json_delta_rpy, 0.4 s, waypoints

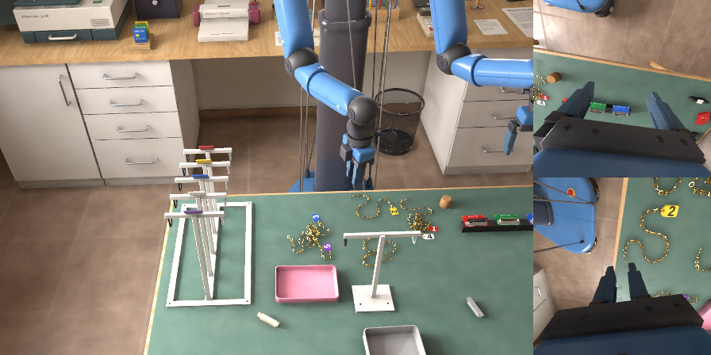R 474 -23 77, -3 -2 -100, 93 36 -4, 24. L 465 432 154, 0 0 -100, 0 100 0, 94. Base. Camera 1595 -233 1055, -75 -2 -66, 0 100 -3

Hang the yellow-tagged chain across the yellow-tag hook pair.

{"right": {"position": {"x": -0.7, "y": 1.0, "z": 0.6}, "rotation": {"roll": -0.1, "pitch": -0.1, "yaw": 0.0}}, "left": {"position": {"x": -1.2, "y": 0.8, "z": 0.6}, "rotation": {"roll": -0.1, "pitch": -0.1, "yaw": 0.0}}, "base": {"forward": 6.1, "left": -6.2, "turn_left": 0.7}}
